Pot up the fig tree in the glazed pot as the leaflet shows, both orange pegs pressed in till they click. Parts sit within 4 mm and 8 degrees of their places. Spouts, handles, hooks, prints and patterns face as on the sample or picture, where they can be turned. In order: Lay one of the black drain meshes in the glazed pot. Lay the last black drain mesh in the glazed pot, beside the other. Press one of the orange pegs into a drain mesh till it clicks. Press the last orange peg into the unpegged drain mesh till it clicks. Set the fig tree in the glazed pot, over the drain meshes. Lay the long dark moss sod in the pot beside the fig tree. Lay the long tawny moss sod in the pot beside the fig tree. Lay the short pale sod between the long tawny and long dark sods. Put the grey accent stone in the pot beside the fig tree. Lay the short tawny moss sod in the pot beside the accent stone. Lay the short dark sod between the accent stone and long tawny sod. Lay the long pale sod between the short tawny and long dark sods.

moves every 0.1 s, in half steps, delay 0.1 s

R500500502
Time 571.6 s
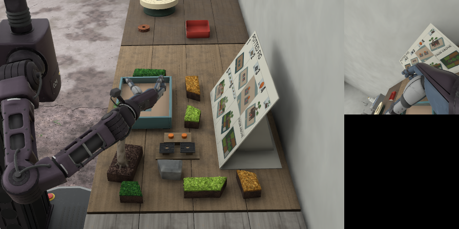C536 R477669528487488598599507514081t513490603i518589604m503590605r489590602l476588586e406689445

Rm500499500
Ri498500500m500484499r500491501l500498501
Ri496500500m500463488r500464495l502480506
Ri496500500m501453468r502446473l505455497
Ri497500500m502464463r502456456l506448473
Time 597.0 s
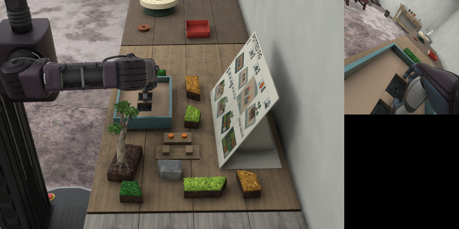C536 R470727593500600500498500600035t513507594i513572594m505537561r491533552l481534547e469653511

R500472502m500500501l500500501
R500476500l500500501
R498486500r500500501
hold
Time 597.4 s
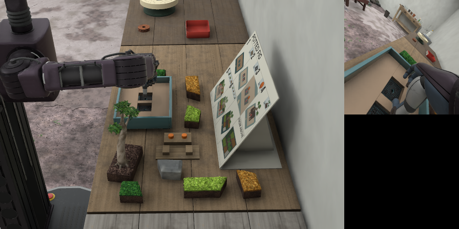C536 R471722593500600500498500600035t513507593i513572594m505537562r491533554l482533549e468651510

R498498502l501500501
Rr500501501
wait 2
Rt500499502i500502503m500500503l500499500
Rt501494508i502508509m499504519
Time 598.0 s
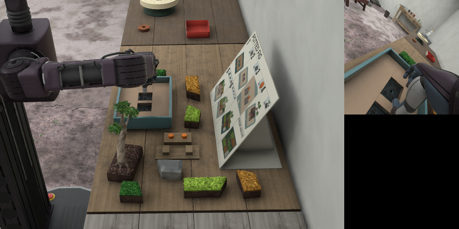C536 R471721593500600500498500600035t513507594i513572594m505537562r491534556l482533550e468650510

Rt502488510i503513510m499523537
Rt501486508i504511507m500544538
Rt500489502i505508501m501547523
Rt499495500i504503500m501529506
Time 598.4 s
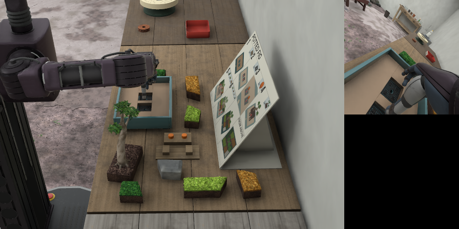C536 R471721593500600500498500600071t514493604i517587605m505566604r491534556l482532550e468650510

Rt499498500m501515500
hold
Rm500504500
R500498496t500514501i500490501m500489500
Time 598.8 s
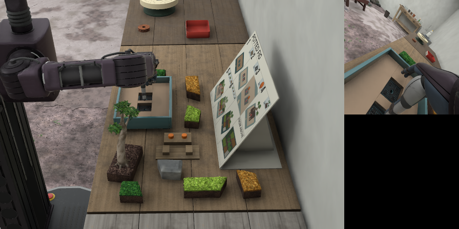C536 R471721593500600500498500600081t513490603i520589604m506589606r491534556l482532550e468650510

R506496488t500516501i500488501m500489500
R513490471498498500500i500488500m500489499
R522484451496498502500t500511500i500489500m500489500
R529480433t500513500i500488500m500488500
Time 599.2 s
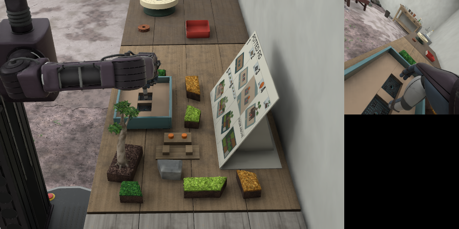C536 R472721591500600500497500600060t513505605i520577605m505578605r491534556l482532550e468650507

R539478416496500502500t500513500i500488500m500488500
R542476406496504504500t500505500i500489500m500488500e479502417
R546478400498508504500t500503500i500495500m500495500e473500415
R546480400500510504500t500502500i500496500m500495500e469500419
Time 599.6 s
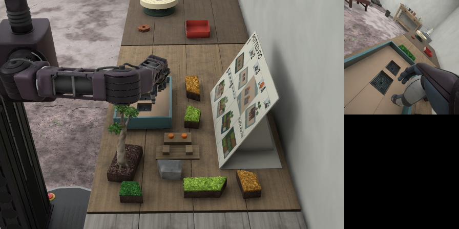C536 R480716572497600497499503600032t513517605i520562605m505562605r491534556l482532550e465651492

R546484398502514502500t500506499i500497499m500498499r500500499
R544492400502514502500t500502500i500499500m500498500r500499500
R538508406502508500500r500499500
R531522417502500498500r500500501
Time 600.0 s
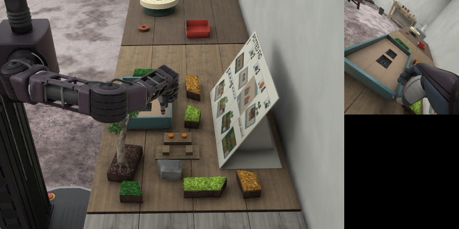C536 R490713551496600500507501600026t513520604i520559605m505559605r492533555l482532550e458653476

R521532431500492494500r500501500
R512534450500488494500
R507530470500488494500e492516488
R501520486498492496500
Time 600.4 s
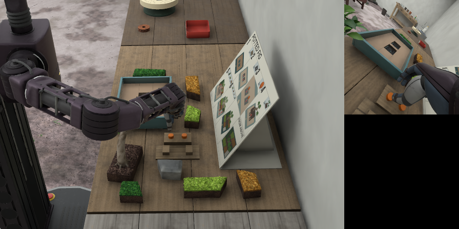C536 R494720538499600501502499600027t513520605i520560605m505559605r492534556l482532550e453659468

R500510496
hold
hold
R498500502
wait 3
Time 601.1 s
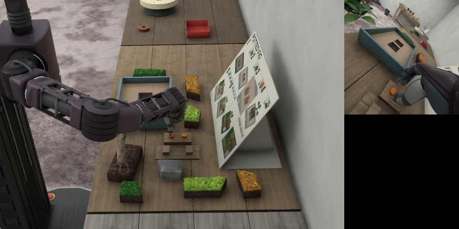C536 R494722537500600500499500600027t513520605i520560605m505559605r492534556l482532550e453660468

R498502502
R498506502
R498512500
R498516500
R498518502
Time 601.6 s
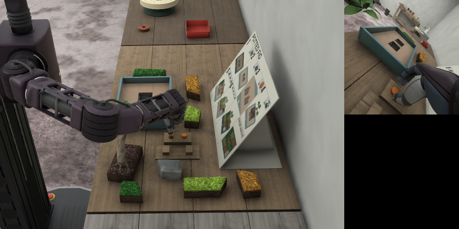C536 R494724537500600500499500600027t513520605i520560605m505559605r492534556l482532550e453661468

R498518502500498500500
R498514502
R498508500
R500504500
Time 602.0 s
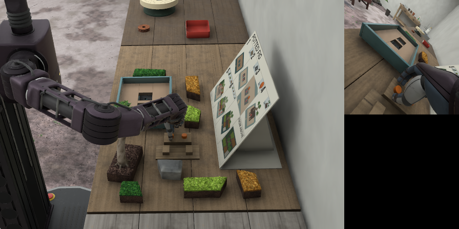C536 R494727537500600500499500600027t513520605i520560605m505559605r492534556l482532550e453663469

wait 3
R498498502
hold
R498496502
hold
R498498502
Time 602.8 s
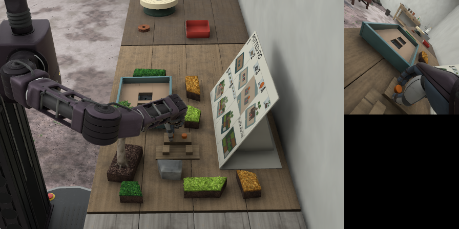C536 R494727537500600500499500600027t513520605i520560605m505559605r492534556l482532550e453664469

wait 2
Rt500506500i500495500m500495500
hold
Ri500494500m500495500
Rt500505500i500494500m500495500
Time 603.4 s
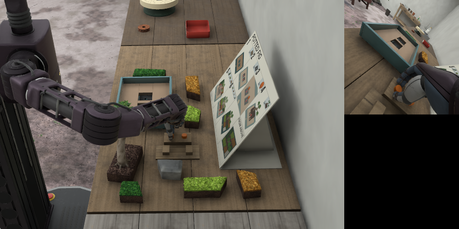C536 R494727537500600500499500600018t513524605i520555606m505555605r492534556l482532550e453663469

Rt500505500i500494500m500495500
Rt499500500i500494500m500494500
Rt500500499i500494499m500500499
Rt500508498i499497499m500497498
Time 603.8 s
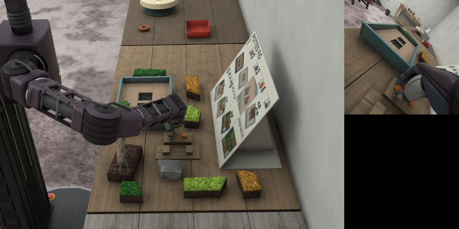C536 R494727537500600500499500600013t513524605i520549606m505551606r492534556l482532550e453663469

Rt502518494i499496498m499495497r500500498l500501498
Rt502520494i499496498m499493497l501500498
Rt502517494i499494497r500500497l501500498
Rt501515495i498493497m500492497l501500498
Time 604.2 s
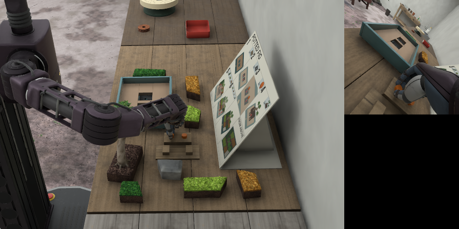C536 R494727537500600500499500600010t513528604i520550605m505552605r492534554l482533548e453663469

Rr500500498
Rr500500498l500500498
hold
R498498502r500500498l500500498
R498496502
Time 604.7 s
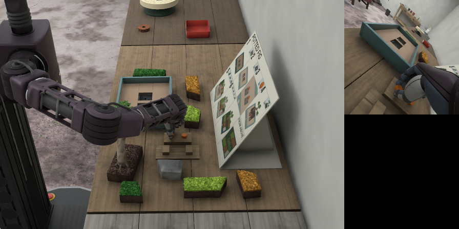C536 R494727537500600500499500600010t513528604i520550605m505552605r492534551l482533546e453663469

R498492502r500500498l500501498
R498486502
R498482502
R498478502m500491496r500501498l500501499
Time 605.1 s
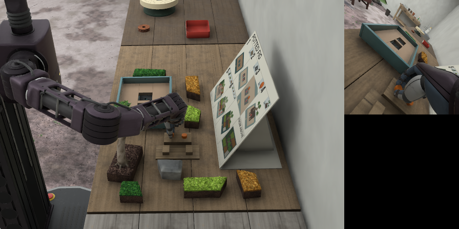C536 R494726537500600500499500600010t513528604i520550605m505552605r492534549l482534544e453663468

R498474504500502500500
R497470514500504500500
R493468530500510500500
R488464554500518500500
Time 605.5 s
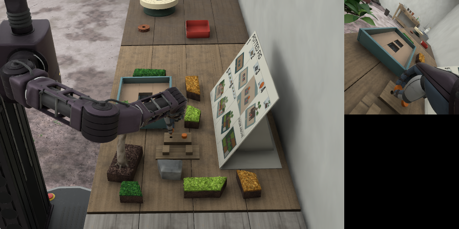C536 R494721537500600500500500600010t513528604i520550605m505552605r492535547l482535543e453660468

R485460575500524500500r500501500e521450533
R480460593500526500500
R476464605500524500500
R470472611500520500500
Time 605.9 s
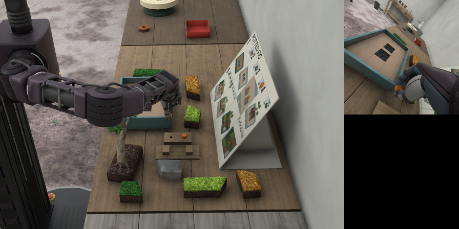C536 R492714551500600500515500599010t513528604i520550605m505552605r492535547l482535543e457651474

R466480611500514500500e531450589
R462490610500512500500
R458502604500514500500
R451522592502518500500
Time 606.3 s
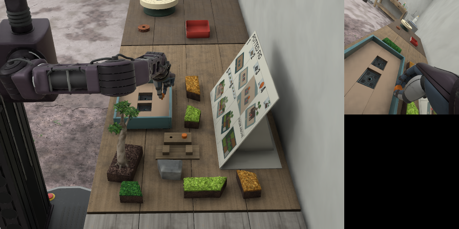C536 R487710570500600499524501597010t513528604i520550605m505552605r492535547l482535543e463642491

R445538580502524500500
R446550564500528500500
R452552550502528500500
R465540535502524500500t501516495i499492498r499501499
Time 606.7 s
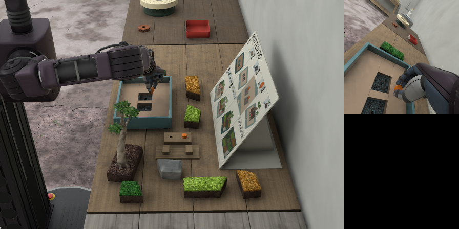C536 R477715588500600499537501593010t513528604i520550605m505552605r492535547l482535543e467643507

R477526521502516500500
R488512510
R494506504
hold
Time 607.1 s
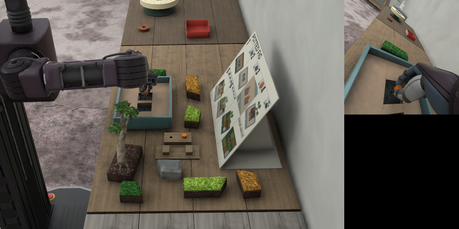C536 R470723594500600500550500587010t513528605i520549606m505552605r491536547l482535543e469652512

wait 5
R500500500
hold
R498500500
hold
hold
R498502500500502500500t502519493i498491496m500490495
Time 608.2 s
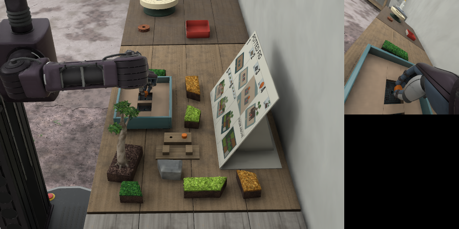C536 R470723594500600500550500587010t513528605i520549606m505552605r491536547l482535543e469653512

R496506498m500489495
R494510498
R494514498t502518493i498492497m499490496
R496514500
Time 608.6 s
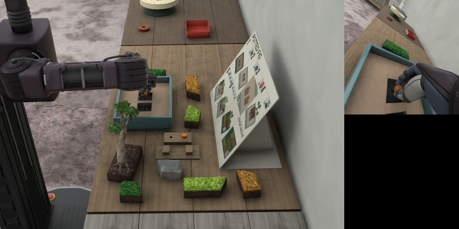C536 R470724594500600500551500586010t513528605i520549605m506551605r491536547l482535543e469654512

R498514502
R498514502
R498516500t502520492i498490496m499489495
R498520500t503522491i498489495m499487494
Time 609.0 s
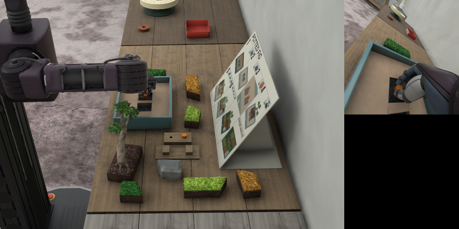C536 R470727594500600500551500586009t513528604i520549605m505552605r491536547l482535543e469656512

R498520498t503524490i498488495
R498520498
R500520498
hold
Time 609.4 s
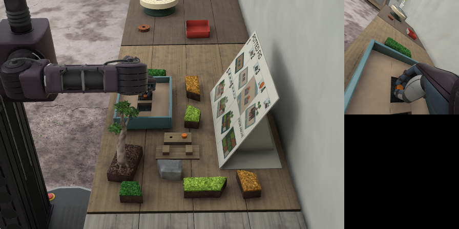C536 R470728594500600500551499586008t513529604i520548605m504551605r491536547l482535543e469658512

Rt503525489
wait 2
R498510500t502523490i498490496
R498506500
R498502500t502522491m501488495
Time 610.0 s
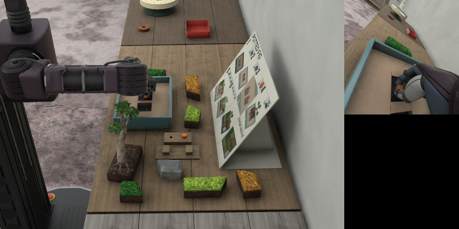C536 R470728594500600500551500586008t513529604i521548605m504551605r491536547l482535543e469658512

R498500500
R498500500
Rt502521492i497491497
Rm499488495
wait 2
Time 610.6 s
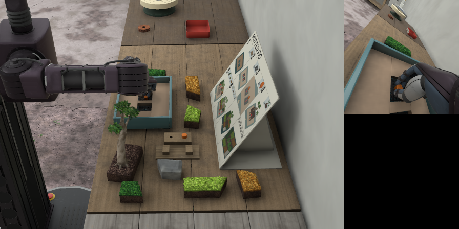C536 R470728594500600500551500586009t513529604i520549605m505552605r491536547l482535543e469658512

R498496502t501511497i499495498m500494498
R498488502t501500500i501500500m501500500
R498476500t500498500i500502500m501502500e498474504
R498464500t500496500i500504500m501504500
R496460500i500505500m500503500r500499501l500500501
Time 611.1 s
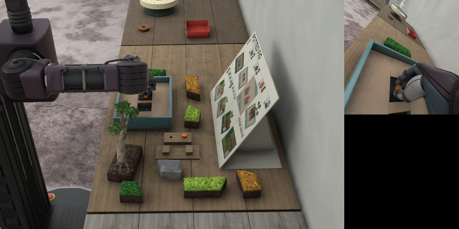C536 R470727594499600500551500586011t513528605i521549605m505553606r491536547l482535543e469656512

R498460502i500504500m500501500l501498502
R500470502r500498505l500499504
R500480502r500499503l500499503
Rr500499506
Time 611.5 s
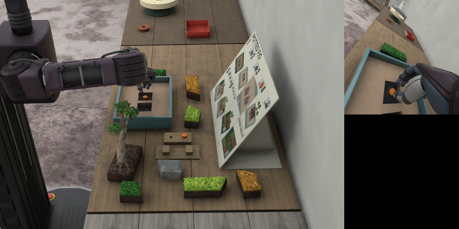C536 R470719594500600500551500586018t513524605i521554605m505555606r491535549l482533545e468649511

Rl500500501
Rl501500501
Rr500500502l501500501
Rl500500501
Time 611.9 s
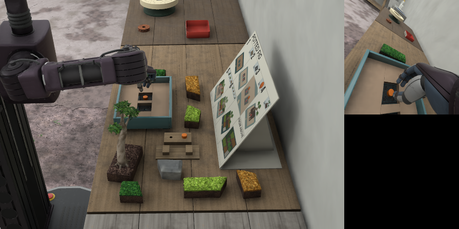C536 R470718594500600500551500586018t513524605i520554605m505555606r491534554l481533547e468649511

R502498496t500496500i499505500m500504500l500500501
R510494488498500500500l500500501
R521490473496500504500l500500501
R536486455494502506500i500501500l500500501
R550484436494502508500t500499500
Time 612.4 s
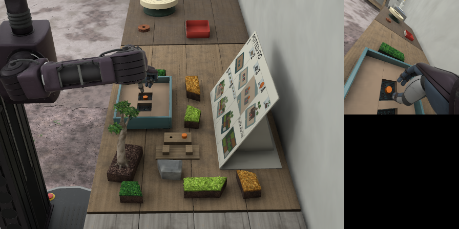C536 R472717591499600499551502586026t513520605i520559605m505559606r491534556l482533549e468647509

R561484420494502508500l501500501
R563488410496502508500
R562492406500502506500e477490421
R558498404504500502500
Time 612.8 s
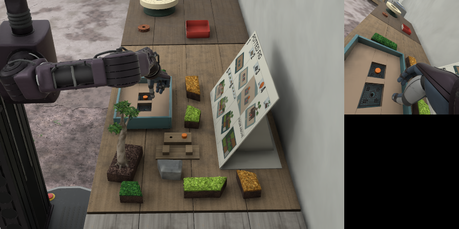C536 R483714576493600496552507585027t513520605i520559605m505559606r491534556l482533550e464642496

R558504402504500500500
R556512400504500498500
R552518402504498496500
R547526412502496492500
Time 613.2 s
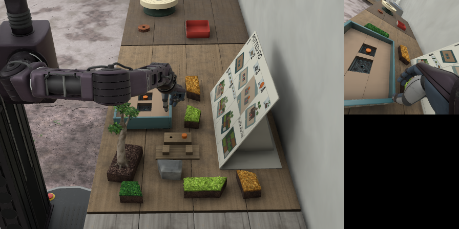C536 R495714555492600499552505585027t513520605i520559605m505559606r491534556l482533550e459646480

R539532424500496488500e480532461
R530528441500496488500
R519520461
R509512480500498496500
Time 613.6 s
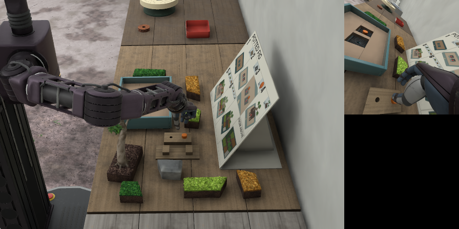C536 R504720539498600500550501587027t513520605i520559605m505559606r491534556l482533550e455653471

R504504492
hold
hold
hold
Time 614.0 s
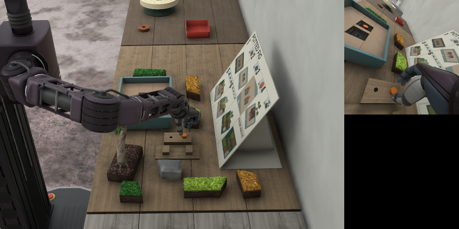C536 R505722536500600500549500587027t513520605i520559605m505559606r491534556l482533550e454655469

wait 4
R498498504
hold
hold
hold
R498502502
R498506502
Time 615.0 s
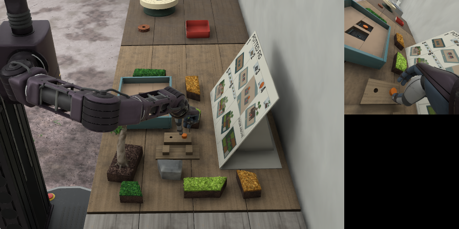C536 R505722537500600500549500587027t513520605i520559605m505559606r491534556l482533550e454655469

R498514500
R498518500
R498520500
R498518502
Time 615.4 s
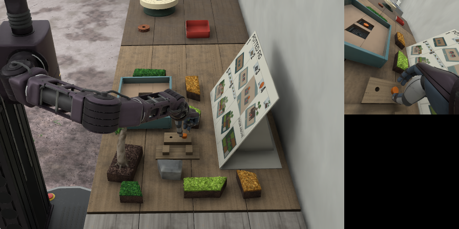C536 R505724536500600500549500587027t513520605i520559605m505559606r491534556l482533550e454656470

R498514502
R498510502
hold
hold
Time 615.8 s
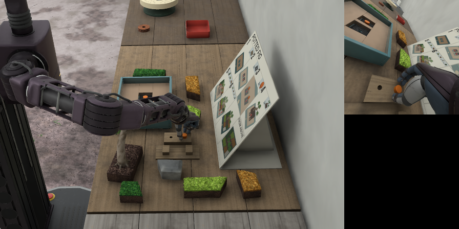C536 R505727536500600500549500587027t513520605i520559605m505559606r491534556l482533550e454658470

hold
Rt500506500i500495500m500494500
hold
Rt500506500i500495500m500494500
Rt500505500i500495500m500494500
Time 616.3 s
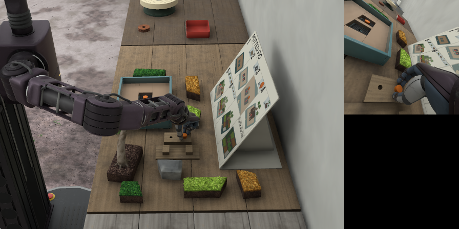C536 R505728536500600500549500587019t513524605i520556605m505555606r491534556l482533550e454658470

Rt500505500i500495500m500494500
Rt500501499i500495500m500499499
Ri500494500
Rt500504499i500499500m500497499
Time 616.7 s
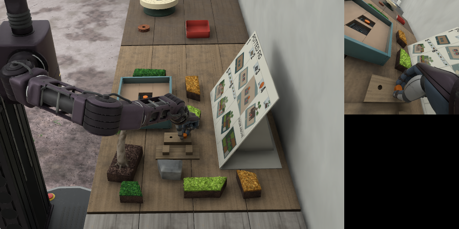C536 R505727536500600500549500587013t513526605i520551606m506552607r491534556l482533550e454658470

Rt501513497i499497498m499492498r500500499
Rt501519495i499494497m499490497r500500497l500500498
Rt501518494i499493497
Rm500490495
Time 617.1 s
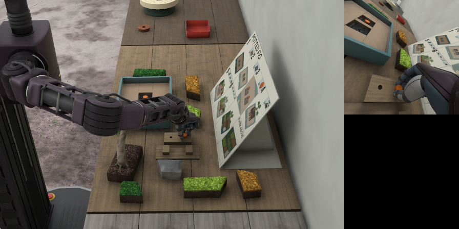C536 R505728536500600500549500587010t513527605i520549605m505551606r491534555l482533549e454658470

Rt501517494r500500498l501500498
Ri498492497r500500498
Rr500500498l501500498
Rt501518493m499489495r500500498l500500498
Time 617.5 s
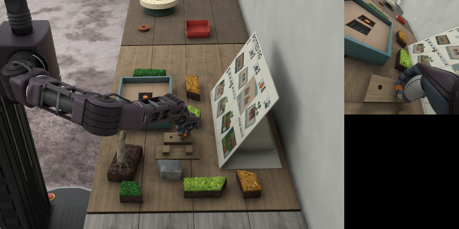C536 R505728536500600500549500587010t513528605i520549605m506551606r492534552l483533546e454658470

R500496502t501519493r500500498
R500492502r500500498l500500498
R498486502i498491497r500501498l500501498
R498482502t501520493
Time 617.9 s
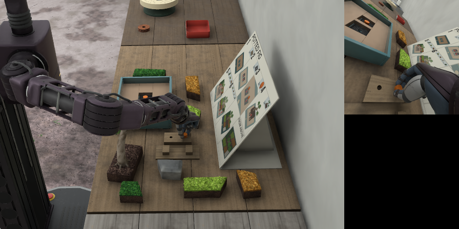C536 R505727536500600500549500587010t513528605i520549605m505551606r492533549l482533544e454658470

R498476502m499488495r500501499
R498472502
R496462506t501521492r500501499l500501499e498472500
R496448512i498490496e498464502
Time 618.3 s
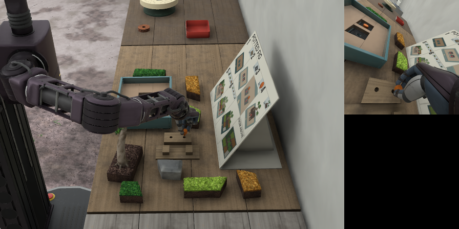C536 R505723536500600500549500587009t513528605i520549605m504551606r492534548l482534543e454656469

R497428520t501522491m501488494
R495414528r500501499
R493400534500502498500
R493390538
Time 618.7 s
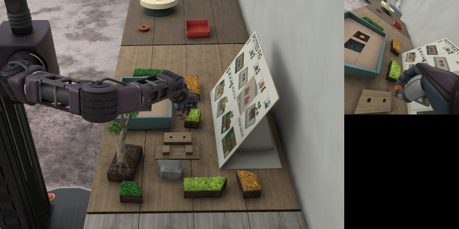C536 R505707541500600500549500587009t513528605i520549605m506551606r492536547l482535542e453648470

R493386538500502498500e497440520
R492388540500502500500e495438524
R486400545500504500500
R476418553500506500500
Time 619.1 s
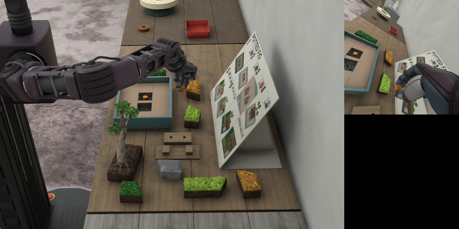C536 R504685548501600500551499586010t513528605i520549605m506551606r492536547l482535542e453636474

R462444565500510500500
R451470578500512500500
R439494588500514500500e500444556
R431508593500516500500e499442568
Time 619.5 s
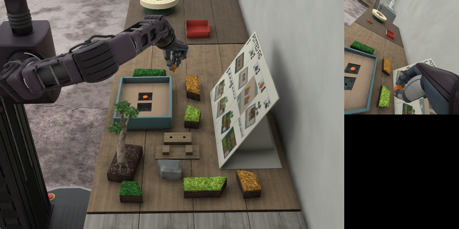C536 R497675559501600500556499583010t513528605i520549605m506551606r492536547l482535542e453626481

R431520587500514500500e499452572
R435532577500512502500e503466572
R444552556502506502500e508486558
R453572536502498502500
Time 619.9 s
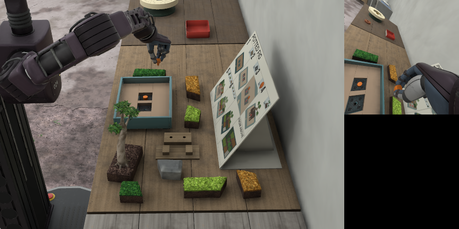C536 R483680578501600500564500577010t513528605i520549605m506551606r492536547l482535542e453617496

R460594514500492500500
R468606497500488500500
R472612489500486500500
R473610487500484500500
